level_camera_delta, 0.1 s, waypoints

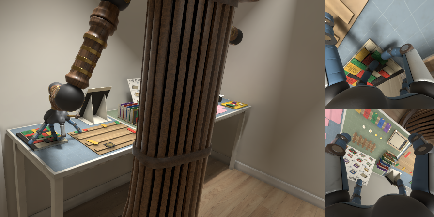R 76 223 1824, 0 100 0, -83 0 -56, 195, tips 0 -110 179, 109 0 179, 0 109 179, -109 0 179. L -523 637 1283, 0 100 0, 75 1 -67, 18, tips 0 19 163, 139 0 163, 0 -19 163, -143 0 161. Base. Camera 1470, 3 29 96, 99 -11 0

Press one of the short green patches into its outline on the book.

R500500500500500500500 L499507499500499499497t500499500i500500500m500501500r499500499 B500499500
